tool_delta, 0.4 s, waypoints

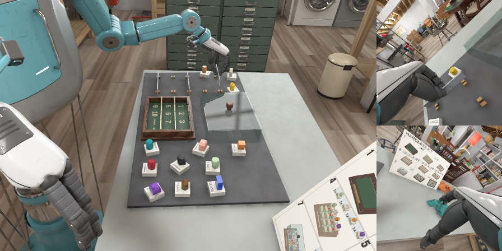R -151 290 207, 0 100 0, 86 0 -52, 96, tips 15 -12 123, 21 106 124, 4 106 125. L 129 513 999, 5 100 0, -100 5 -2, 0, tips 15 -39 124, 21 -54 125, 5 -54 125. Base. Camera 584, 2 62 79, 100 -2 0

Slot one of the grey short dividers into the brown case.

R500500500 L567566459496502563501t501496499i500503499m500501500 B500500500
